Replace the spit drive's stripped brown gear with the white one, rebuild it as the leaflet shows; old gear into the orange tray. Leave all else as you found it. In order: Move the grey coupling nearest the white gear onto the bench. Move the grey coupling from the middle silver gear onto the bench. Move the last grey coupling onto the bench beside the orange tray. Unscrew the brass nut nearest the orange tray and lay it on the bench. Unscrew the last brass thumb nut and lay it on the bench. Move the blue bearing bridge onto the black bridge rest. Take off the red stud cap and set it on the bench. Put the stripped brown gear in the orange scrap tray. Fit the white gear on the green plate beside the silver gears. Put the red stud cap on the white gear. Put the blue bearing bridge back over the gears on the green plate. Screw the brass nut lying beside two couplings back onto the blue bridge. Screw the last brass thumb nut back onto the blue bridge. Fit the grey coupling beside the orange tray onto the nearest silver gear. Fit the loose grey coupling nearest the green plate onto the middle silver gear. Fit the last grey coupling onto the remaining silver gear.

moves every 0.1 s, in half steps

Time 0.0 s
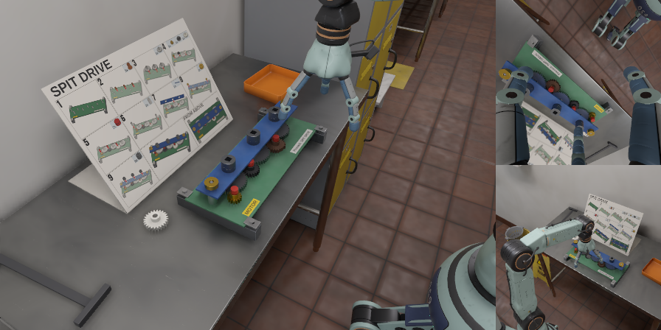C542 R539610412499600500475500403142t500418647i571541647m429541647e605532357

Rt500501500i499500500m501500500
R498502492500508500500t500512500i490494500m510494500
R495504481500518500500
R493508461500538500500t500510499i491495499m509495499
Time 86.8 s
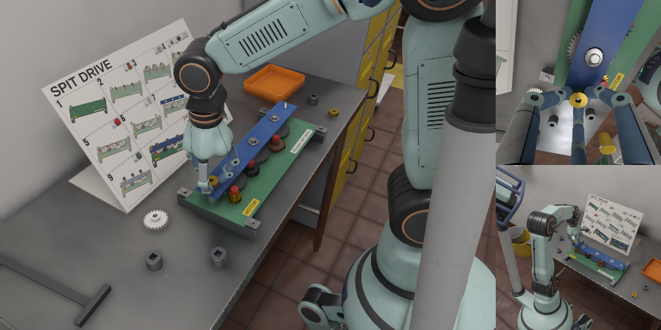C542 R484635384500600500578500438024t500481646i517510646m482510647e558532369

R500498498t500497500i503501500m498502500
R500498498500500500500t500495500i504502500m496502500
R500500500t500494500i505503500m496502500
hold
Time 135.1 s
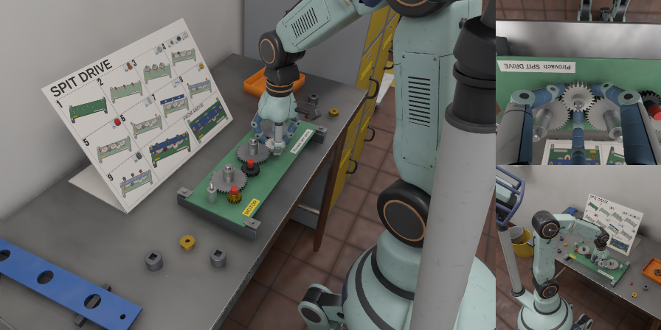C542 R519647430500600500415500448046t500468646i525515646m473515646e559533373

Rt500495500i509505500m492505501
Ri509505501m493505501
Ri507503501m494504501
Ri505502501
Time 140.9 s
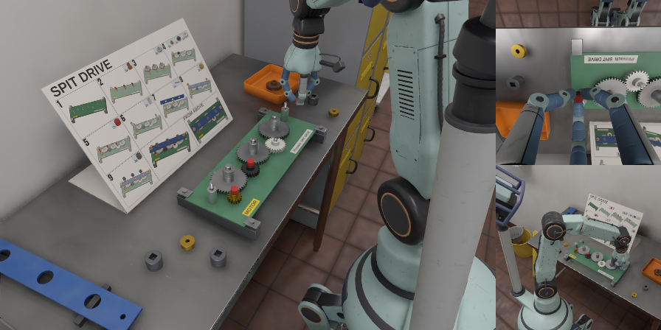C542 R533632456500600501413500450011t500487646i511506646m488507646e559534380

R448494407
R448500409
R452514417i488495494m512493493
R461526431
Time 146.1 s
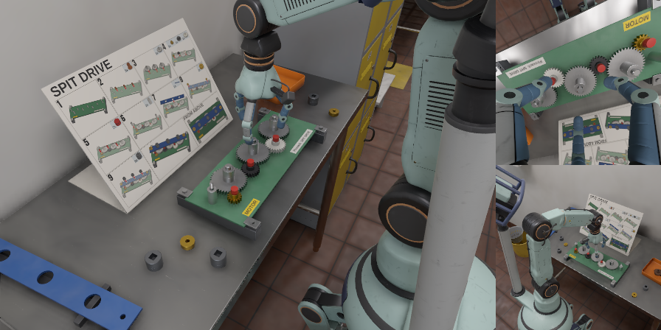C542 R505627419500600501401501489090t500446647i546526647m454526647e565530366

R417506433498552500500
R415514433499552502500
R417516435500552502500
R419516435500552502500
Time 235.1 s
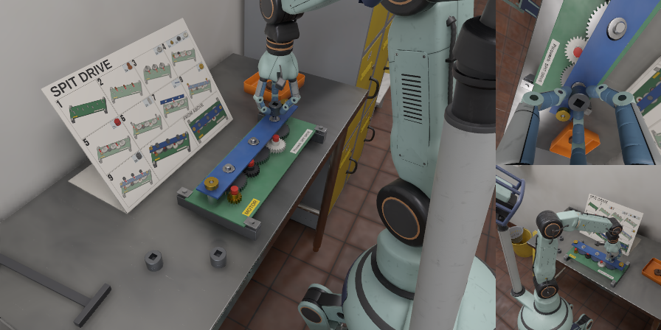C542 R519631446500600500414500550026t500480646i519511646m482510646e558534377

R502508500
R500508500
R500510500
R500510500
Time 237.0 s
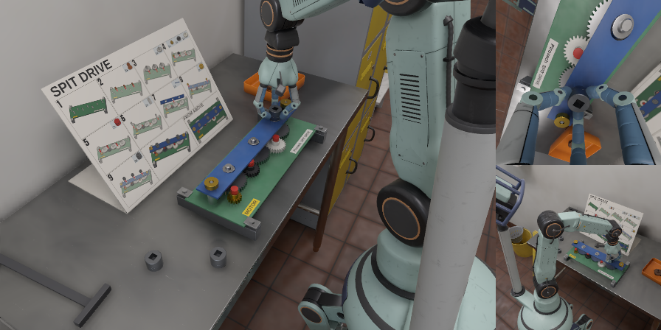C542 R519635446499600500414499550025t500480646i518511645m483510645e557534378

R500502500t500507498i492495497m508495497
Rt500499500i501500500m499500500
Rt500497500i502501500m498501500
Rt500496500i503502500m497502500
hold
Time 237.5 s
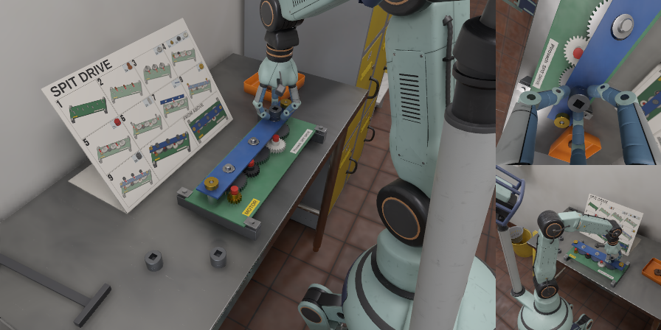C542 R519635446500600500414500550031t500477646i521512646m480511645e557534378

Rt500498500m498501500
Rt500498500m498501500
Rt500497500i502501501m497502501
hold
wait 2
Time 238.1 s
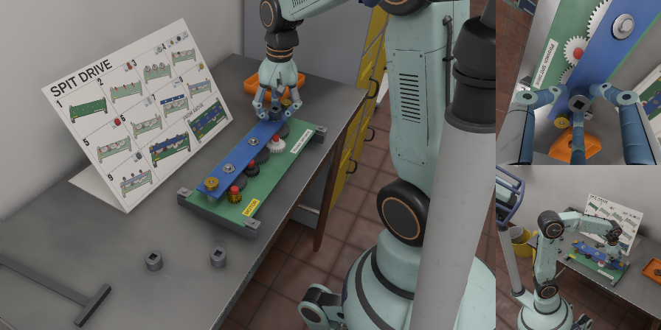C542 R519635446500600500414500550039t500472646i524514647m476514646e557534378

R500492500i501500500m499501500
R498484500
R498472500
R500464500
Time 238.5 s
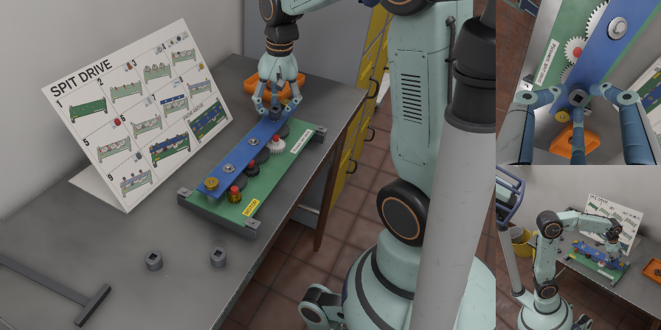C542 R519631446500600500413500550041t500472646i524514647m475514646e558534377

R500468500
R500480500
R500490500
hold
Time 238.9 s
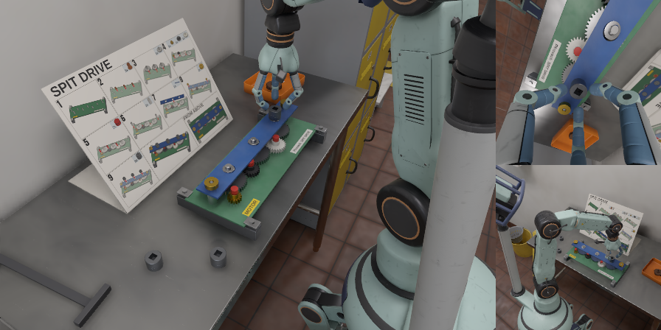C542 R519627446500600500413500550041t500472646i525514647m475514646e559533376

hold
Rt500504500i496498500m504498500
hold
Rt500504500i496498500m504498500
Rt500504500i496497500m504497500
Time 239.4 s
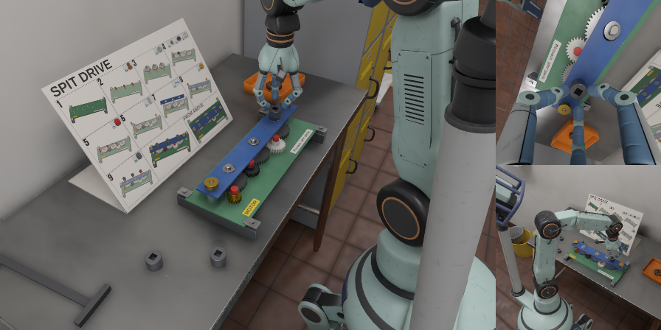C542 R519627446500600500414500550033t500476646i521512647m479513646e559533376

Rt500504500i496497500m504497500
Rt500504500i496497500m504497500
Rt500504500i495498500m504498500
Rt500504500i495498500m504498500
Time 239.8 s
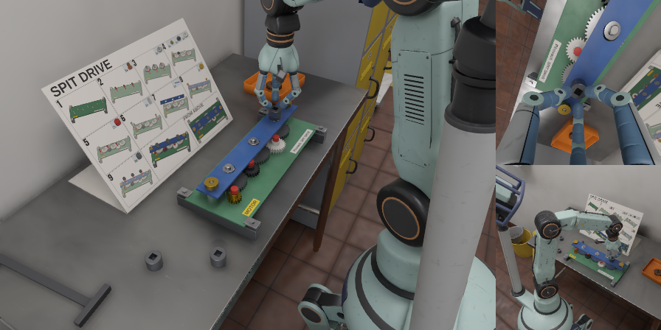C542 R519627446500600500414500550023t500481646i517509647m483510647e559533376

Rt500504500i495498500m504498500
Rt500504500i495497500m504498500
Rt500504500i495497500m504498500
Rt500504500i495497500m504497500
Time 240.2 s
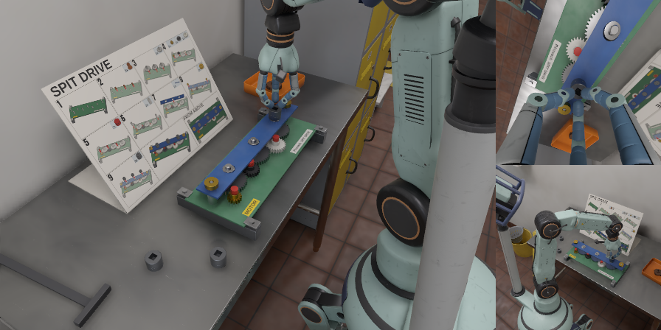C542 R519627446500600500414500550012t500486646i511506647m488507647e559533376

Rt500504500i495497500m504497500
Rt500504500i495497500m505497500
Rt500504501i495497500m505498500
Rt500504500m505497499
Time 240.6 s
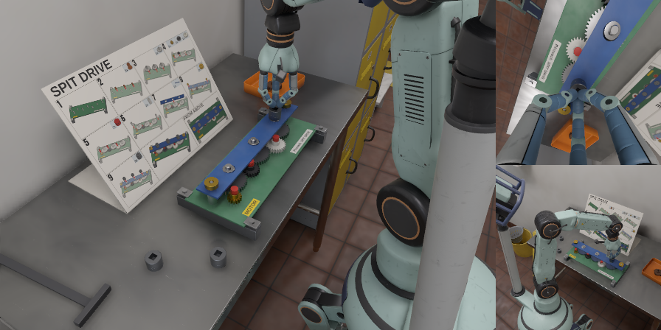C542 R519627446500600500414500550002t500490647i506504648m492504647e559533376

Rt500505500m505498499
R500504500t500505497i492496495m507496496
R500508500i493496495
R500508500t500505497m507496496
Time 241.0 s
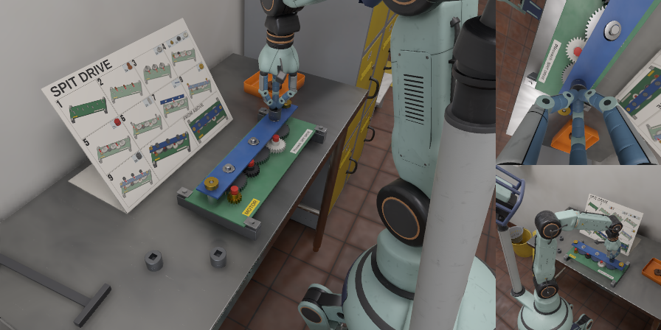C542 R519627446500600500414500550000t500492647i506503648m493503647e559533376

R500508500t500505498
R500510500
R500512500i493496497
R500518500i494496497m506497497
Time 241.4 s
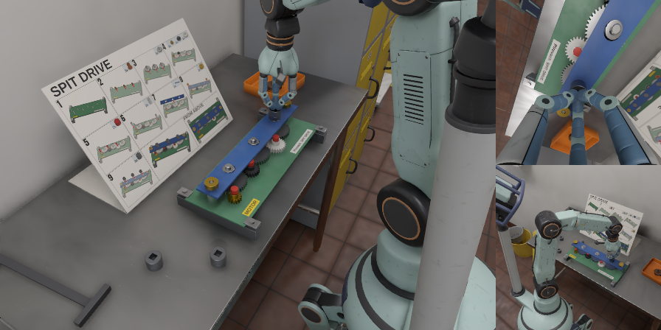C542 R519628446499600500414499550000t500492647i506503647m493503647e558533376

R500524500t500515492i481489488m519490488
R500526500t500525484i470483474m530483475
R500526500t500530478i465480465m535480466
Rt500528479i465480466
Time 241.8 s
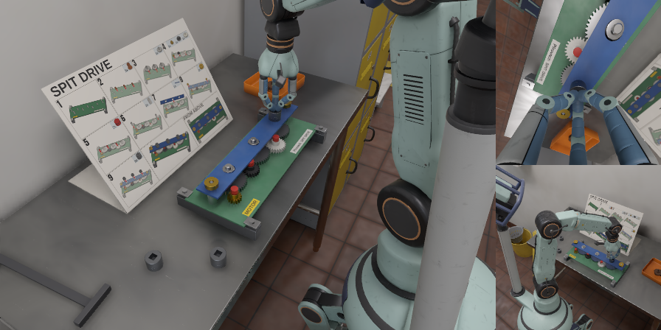C542 R519630446499600501413499550000t500494646i504503646m495503646e558533377

Rm534481467
Rt500527481
Rm534481468
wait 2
R500512502
R500498500
R497476495
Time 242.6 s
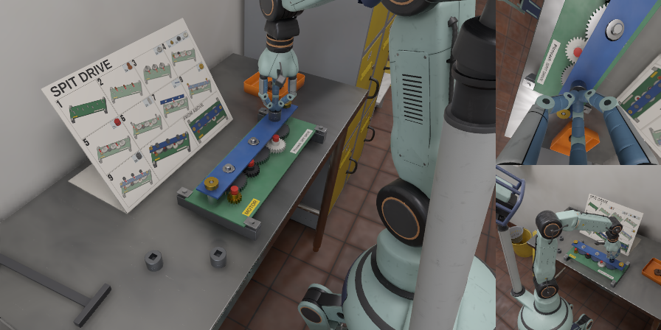C542 R519629446500600500414500550000t500494646i504503647m495503646e558533376

R494456481i466480467m533481468
R485462452t500516488i477487479m523487480
R475482428t500493498i502501495m499501496
R469502411t500477501i520512500m481512500
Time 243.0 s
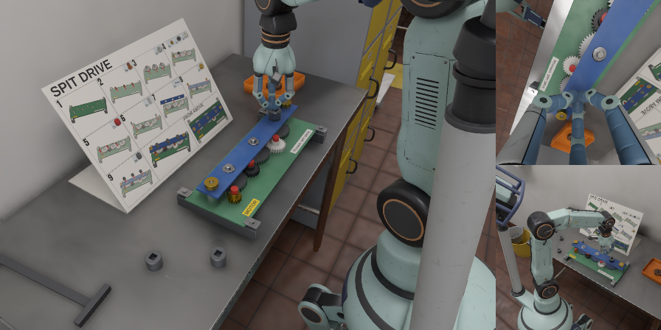C542 R515623434500600501414500550000t500490644i506503644m493503644e562531369

R467514403t500476501i522513501m479514501
R467520403t500482502
R467522401
R467522403
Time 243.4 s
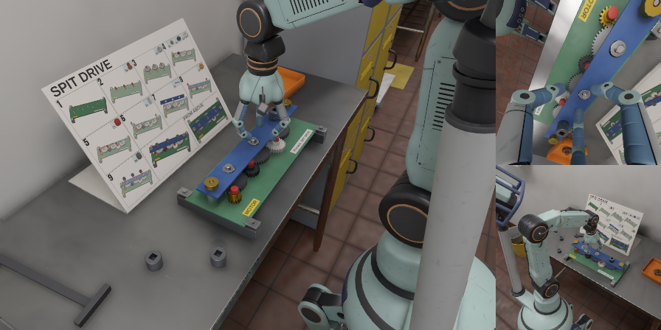C542 R508627413500600501414500550046t500469647i526515646m474516646e569530363

R469522402498500500500
R467522403
R467522401498500500500
R467522401
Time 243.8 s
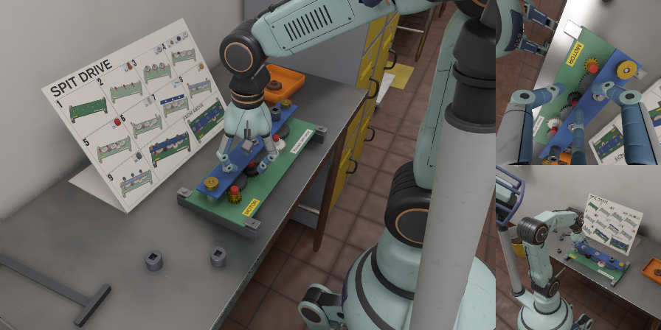C542 R501632391500600501414500550047t500468647i527516646m473516646e573529363

R467522401498500500500
R467522403
R467524403
R467526403
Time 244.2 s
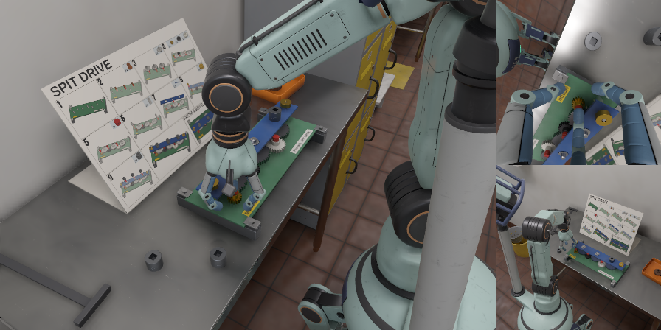C542 R494637370501600501414500550047t500468647i527516646m473516646e569530367

R468530405
R470538417
R476544434
R487540460
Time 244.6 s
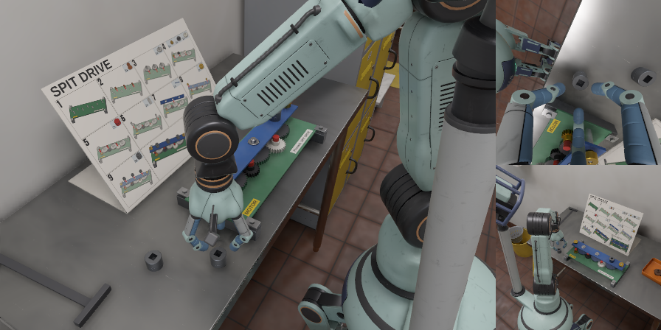C542 R489645354501600501414500550047t500468647i527516646m473516646e559532367

R494532483
R499516496
hold
R500500500
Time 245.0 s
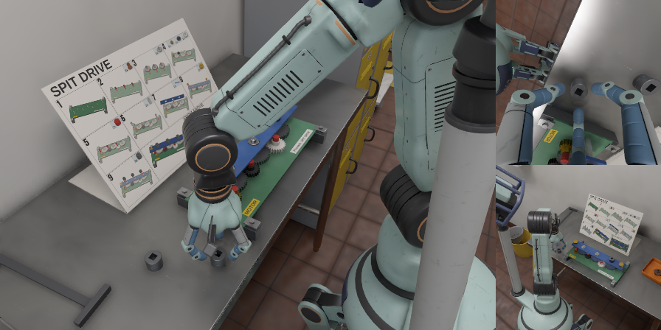C542 R488648353500600500414500550047t500468647i527516646m473516646e556532366

hold
hold
R498508500
R498516500
R498526499
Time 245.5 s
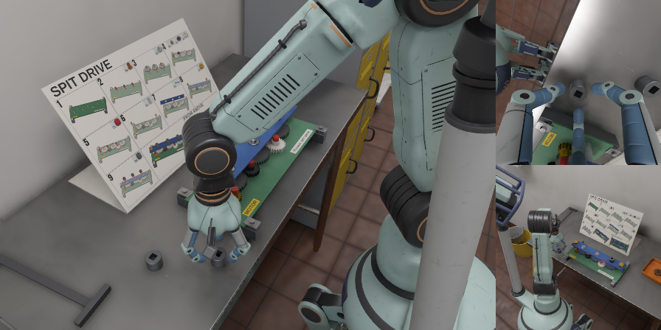C542 R488650353500600500414500550047t500468647i527516646m473516646e554533366

R500530498t500505500i496498500m503497500
R500526500
R500518500t500505500i496498500m503498500
R500510500t500505500i496498500m504498500
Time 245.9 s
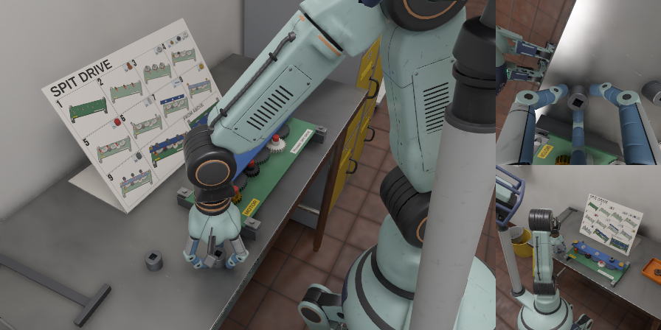C542 R488655352500600500414500550038t500474647i523514646m476514646e550534366

Rt500505500i496498500m504498500
Rt500505500i496498500m504498500
Rt500501500i496498500m504498500
Rt500499500i496497500m504498500
Ri499499500m499500500
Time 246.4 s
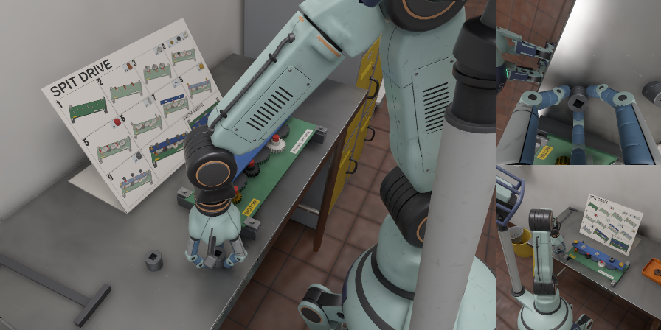C542 R488655352500600500414500550030t500477647i519511647m480512647e550534366

Rt500508498i493496497m507496497
Rt500514494i486492492m515492492
Rt500513495
Rm514491493
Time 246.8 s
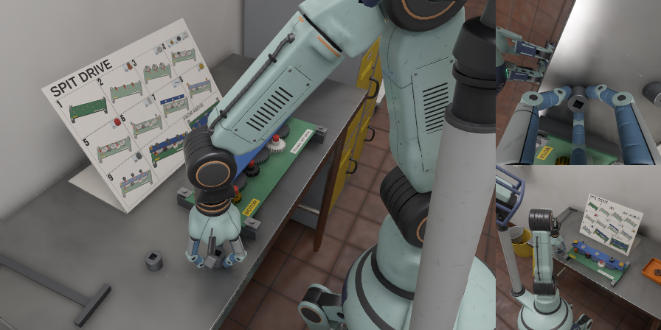C542 R488656352500600500414500550026t500480646i518510646m481512646e550534366

R500498500
R500486500
R500472502
R503450514
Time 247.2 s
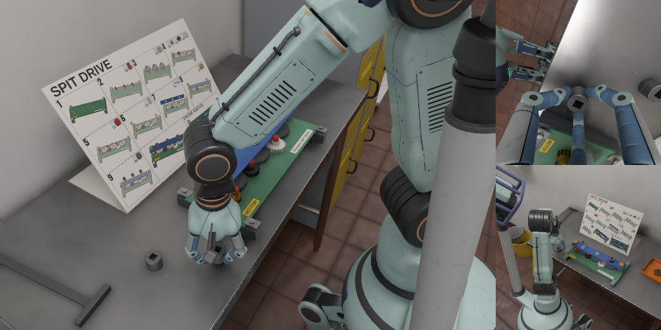C542 R488651353500600500414500550026t500479646i518510646m481511646e552533366

R507430531t500512495i486492493m515491493
R513430557t500513494i484491492m517490492
R518442578t500515493i482490490m519489490
R521456592t500516493
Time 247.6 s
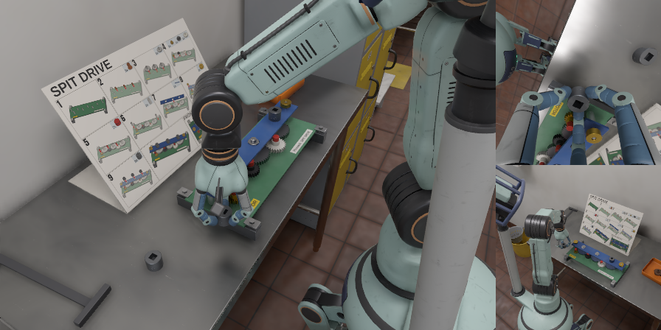C542 R491637366500600499414500550026t500480646i517510646m481511646e565531367

R525468599
R526476605m519488489
R526482605
R526484603
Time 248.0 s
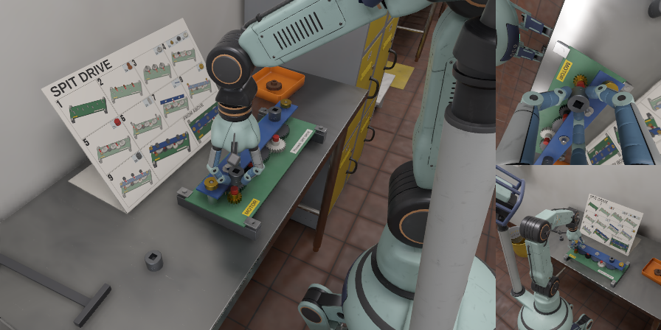C542 R497632389500600499414500550026t500480646i517510646m481512646e570530365

R526486605
R526488605
R526488603
R524490597
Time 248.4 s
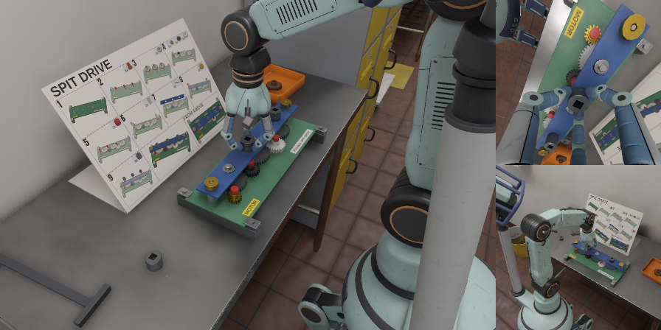C542 R503629411500600499413500550026t500480646i517510646m481512646e567530365

R522496585
R514506560
R508512533
R503510514
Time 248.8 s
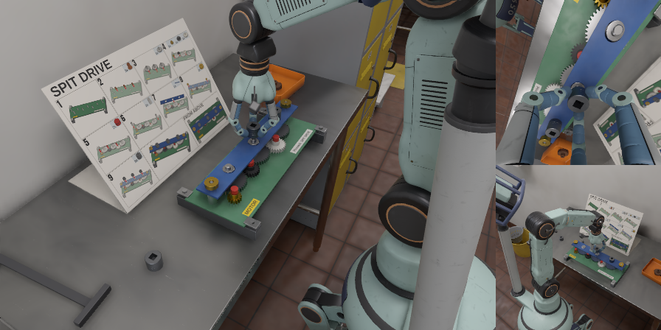C542 R505631422500600500414500550026t500480646i517510646m481512646e562531368

hold
hold
hold
hold
R500502498
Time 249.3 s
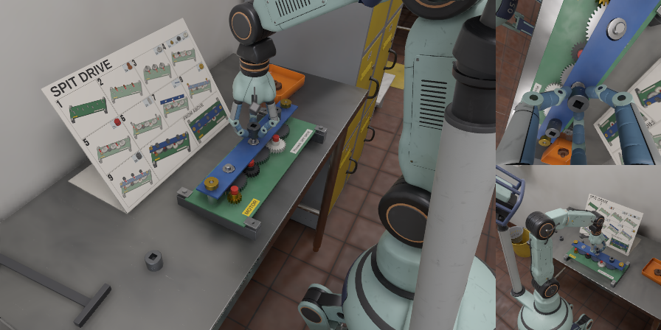C542 R505631422500600500414500550026t500480646i517510646m481512646e562531369

R500506498i481491490
R500508498
R500510500
R500510500
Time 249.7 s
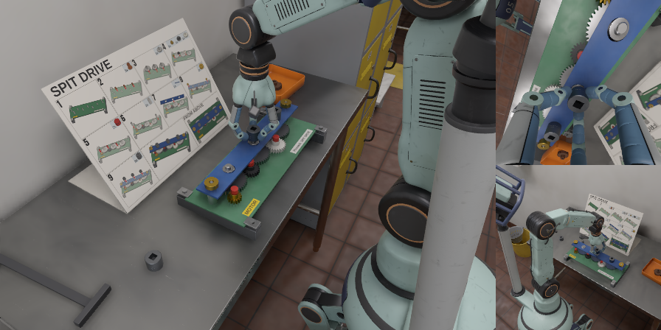C542 R505633422500600500414500550026t500480646i517511646m481512646e562531369

R500510500
R500506500
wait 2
R500506500t500522488i474486484m527483482
R500508500t500524487i472484482m529482480
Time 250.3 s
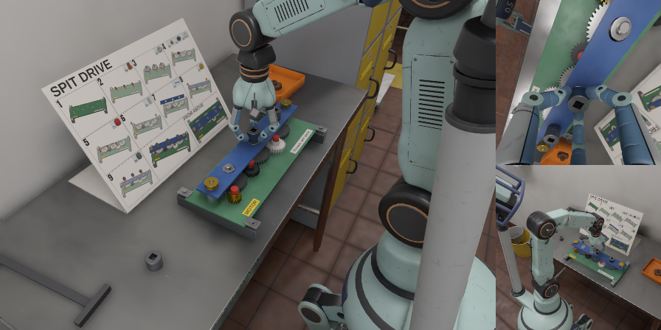C542 R505634422500600500414500550025t500480646i517511645m481511646e561531369

R500512500t500524486i472484481
R500514500m530482480
R500516500
R500516500m529482480
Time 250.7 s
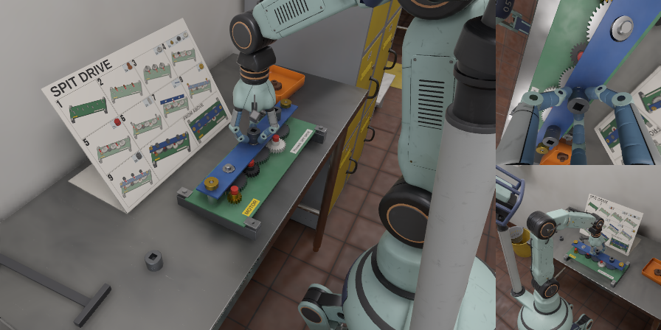C542 R505635422500600500414500550024t500481645i516510645m482512646e561532370

Ri473485482m529481479
Rt500522488i474486484
R500502502
R500498502t500517492i480489489m522485487
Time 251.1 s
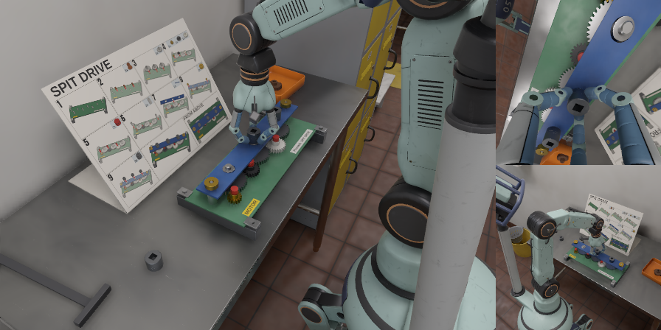C542 R505636422500600500414500550024t500481645i516510645m482512646e561532370

R499498502t500506498i492496497m508495497
Rt500499500i501500500m499500500
R500498500t500497500i502501500m498501500
Rt500496499i503502499m496502499
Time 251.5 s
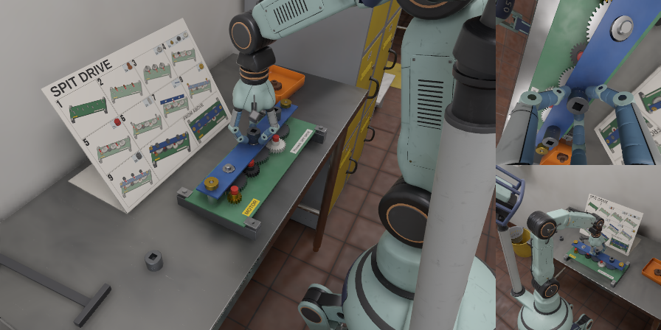C542 R505635422500600500414500550030t500478646i518511645m479513646e561532370

hold
Rm498501500
Rt500498500i502501500
Rt500497501i503502502m499500501
Ri504502502
Rt500498501m499500500
Rt500498501
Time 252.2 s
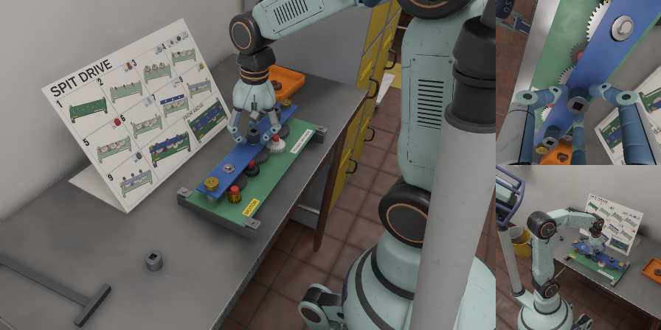C542 R505635422500600500414500550039t500473646i523514646m476514646e561532370

Rm499500500
Ri501500500
R500494502
R501484504
R500472502
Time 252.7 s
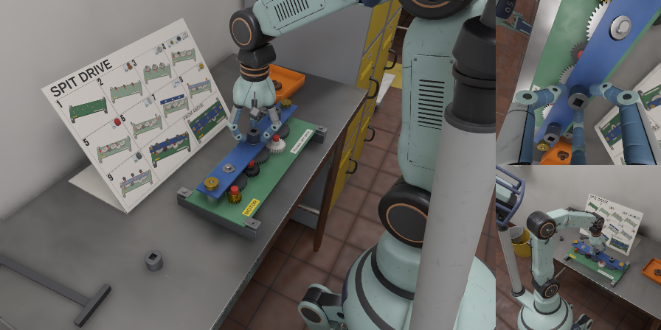C542 R505633422500600500414500550041t500472647i524514646m476514646e561531369

R498464500
R498468500
R500478500
hold
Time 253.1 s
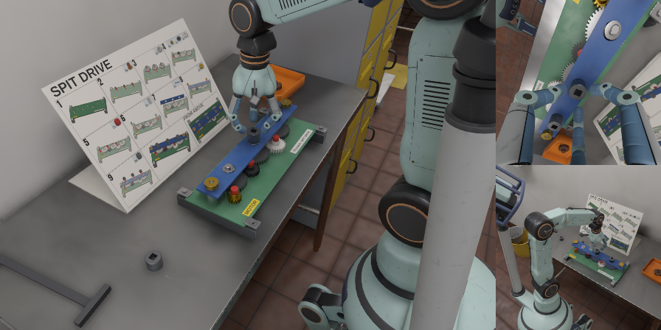C542 R505627422500600500414500550041t500472647i524514646m476514646e563531367

R500498500
Rt500505500i496498500m503498500
hold
Rt500505500i496498500m504498500
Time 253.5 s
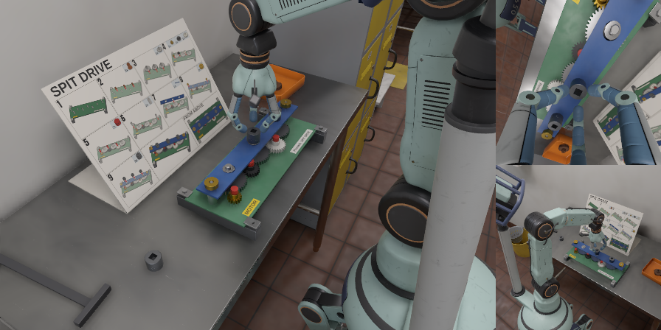C542 R505627422500600500414500550034t500476647i521512646m478513646e563531367

Rt500505500i496498500m504498500
Rt500505500i496498500m504498500
Rt500505500i496498500m504498500
Rt500505500i496498500m504498500
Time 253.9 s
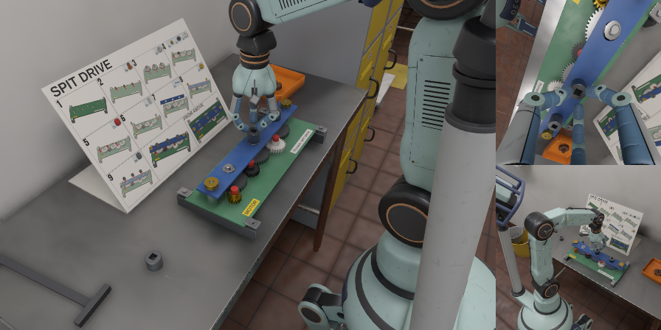C542 R505627422500600500414500550023t500482647i517510646m482511646e563531367

Rt500505500i496498500m504498500
Rt500505500i496497500m504497500
Rt500505500i496497500m504497500
Rt500505500i496497500m504497500
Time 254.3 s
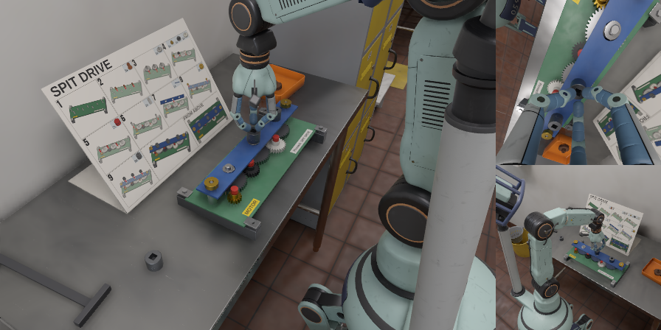C542 R505627422500600500414500550012t500488647i513507647m487508646e563531367

Rt500505500i496498500m504498500
Rt500505500i496498500m504498500
Rt500505500i495498500m504498500
Rt500504500i495497500m504497500
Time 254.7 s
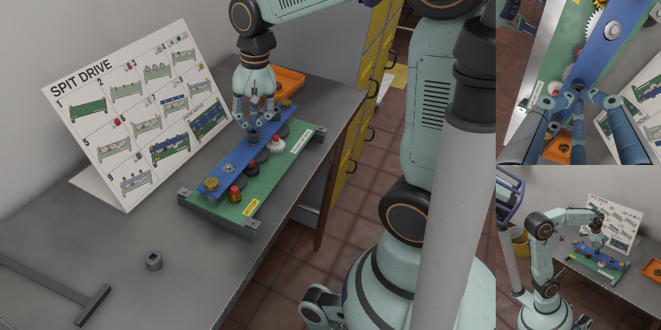C542 R505627422500600500414500550002t500494647i508505647m491505647e563531367

Ri495497500m504497500
Rm505497499
R500504500t500504498i496497497m504498498
R500506500t500506497i494496496m505497497
